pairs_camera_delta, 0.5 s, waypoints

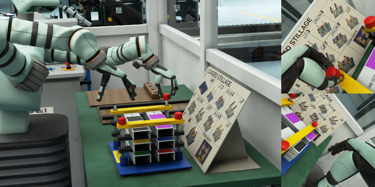R -74 11 1399, 3 97 26, 99 -7 16, 81, tips 13 -10 103, 18 89 104, 3 90 105. L 95 5 1701, 4 97 23, -99 0 16, 18, tips 12 -22 104, 17 -53 105, 3 -52 105. Base. Camera 648, -3 -97 -26

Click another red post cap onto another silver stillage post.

R: position x=+0 y=+0 z=+0 | L: position x=+1 y=+14 z=+5 rotation rx=-0.9 ry=+0.1 rz=-0.4 grip=-15 thumb thumb_x=+1 thumb_y=-15 thumb_z=-4 index index_x=+0 index_y=+11 index_z=-4 middle middle_x=+0 middle_y=+4 middle_z=-2 | base forward=+0 left=+0 turn_left=+0.0
